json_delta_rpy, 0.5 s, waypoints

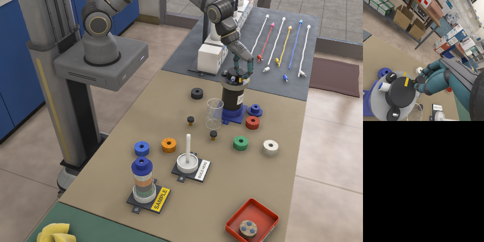R 627 -22 201, -1 2 -100, 93 -38 -2, 17, tips 14 25 104, 18 56 105, 4 55 105. Base. Camera 783 -994 830, -27 70 -66, 93 37 1

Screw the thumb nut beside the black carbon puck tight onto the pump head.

{"arm": {"position": {"x": 0.1, "y": 0.0, "z": 0.0}, "rotation": {"roll": -0.7, "pitch": -0.5, "yaw": -60.8}, "grip": 0.03, "thumb": {"thumb_x": 0.0, "thumb_y": 13.4, "thumb_z": -3.8}, "index": {"index_x": -1.1, "index_y": -11.5, "index_z": -3.2}, "middle": {"middle_x": 0.3, "middle_y": -5.5, "middle_z": -1.9}}, "base": {"forward": -0.1, "left": 0.6, "turn_left": 0.0}}
